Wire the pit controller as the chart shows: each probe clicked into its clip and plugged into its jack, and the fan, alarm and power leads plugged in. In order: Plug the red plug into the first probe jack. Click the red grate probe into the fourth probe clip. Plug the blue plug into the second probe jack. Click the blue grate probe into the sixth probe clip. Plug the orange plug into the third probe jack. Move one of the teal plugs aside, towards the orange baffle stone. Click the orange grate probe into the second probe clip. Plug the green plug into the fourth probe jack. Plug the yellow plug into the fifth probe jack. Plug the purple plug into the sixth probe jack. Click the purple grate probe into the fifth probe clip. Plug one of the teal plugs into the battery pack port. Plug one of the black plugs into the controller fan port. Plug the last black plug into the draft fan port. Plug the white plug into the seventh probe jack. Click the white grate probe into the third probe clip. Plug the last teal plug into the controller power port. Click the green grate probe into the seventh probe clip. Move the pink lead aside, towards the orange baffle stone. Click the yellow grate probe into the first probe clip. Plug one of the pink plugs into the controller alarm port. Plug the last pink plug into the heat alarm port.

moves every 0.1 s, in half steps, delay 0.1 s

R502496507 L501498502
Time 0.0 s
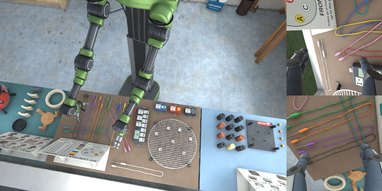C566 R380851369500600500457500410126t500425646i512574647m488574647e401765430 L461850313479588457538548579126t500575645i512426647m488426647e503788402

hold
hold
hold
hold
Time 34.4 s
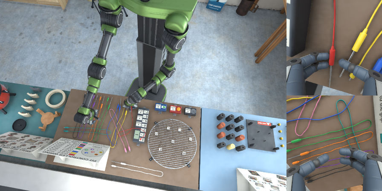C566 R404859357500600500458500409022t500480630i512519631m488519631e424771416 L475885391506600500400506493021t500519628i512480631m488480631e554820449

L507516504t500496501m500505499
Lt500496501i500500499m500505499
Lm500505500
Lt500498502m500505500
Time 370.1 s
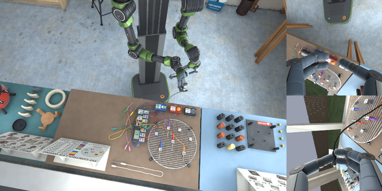C566 R574788383516535408488594533001t500490627i512508630m488510631e488799481 L593822440472595484596529502022t500520630i512481631m488481630e579798527

R468630519513502538500
R446630519514512533500
R418618520514522524500
R397606523512528518500
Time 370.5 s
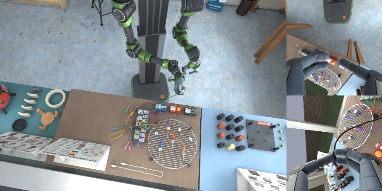C566 R570807385507542410469587538001t500490627i512508630m488510631e484800483 L593822440472595484596529502022t500520630i512481631m488481630e579798527

R386590524512532511500
R384576526508532508500
R403554523507528506500
R427536518503522505500
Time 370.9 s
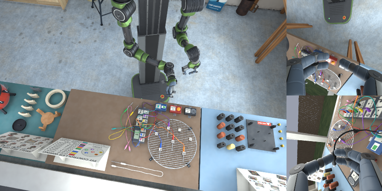C566 R553824389490548413469582549001t500490627i512508630m488510631e478801486 L593822440472595484596529502022t500520630i512481631m488481630e579798527

R458520512
R480508507
hold
hold
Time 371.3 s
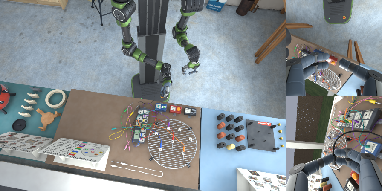C566 R543828391481549415472581552001t500490627i512508630m488510631e475801488 L592822440472595484596529502022t500520630i512481631m488481630e579798527

hold
hold
B502505500
B506513500
R502500500 B510523500
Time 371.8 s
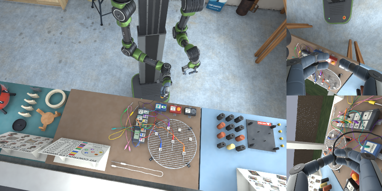C566 R543828391480549415473581552001t500490627i512508630m488510631e475801488 L593822440472595484596529502022t500520630i512481631m488481630e580798527

B513532500
B516541501
B520548501
B523553501
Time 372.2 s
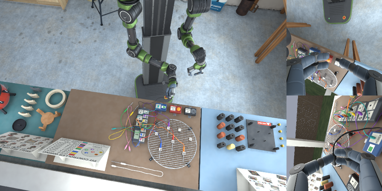C566 R557828387481549415473581552001t500490627i512508630m488510631e489801484 L606822436472595484596528503022t500520630i512481631m488481630e593798523

B524557500
B525560500
B526561500
B526561501
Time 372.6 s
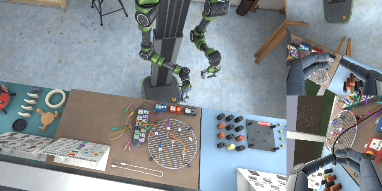C566 R583829380481549415472581552001t500490627i512508630m488510631e515801477 L632822429472595484596529503022t500520630i512481631m488481630e619798516

B525560501
B524558501
B522553500
B519547500
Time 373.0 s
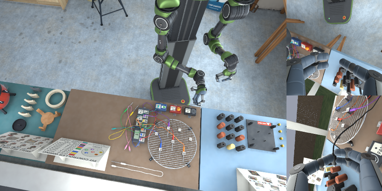C566 R611829372481549415472580552001t500490627i512508630m488510631e542801470 L660823422472595484596529503022t500520630i512481631m488481630e646798509

B517540501
B514532501
B510523500
B505514500
